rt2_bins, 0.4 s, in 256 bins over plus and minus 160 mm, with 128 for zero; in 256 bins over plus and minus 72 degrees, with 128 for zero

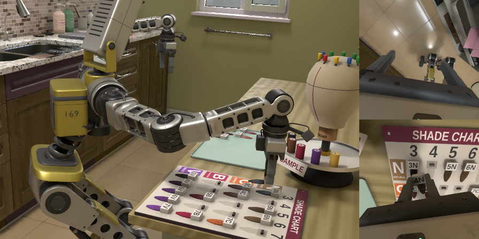R 390 -583 71, 0 1 -100, -43 -90 -1, 29. L 405 343 180, 0 0 -100, 0 -100 0, 110. Base. Camera -238 -1503 568, 35 89 -31, 94 -35 5

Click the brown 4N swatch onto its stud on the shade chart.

0 121 101 126 128 128 105 255 128 128 128 128 128 128 0 128 128 128
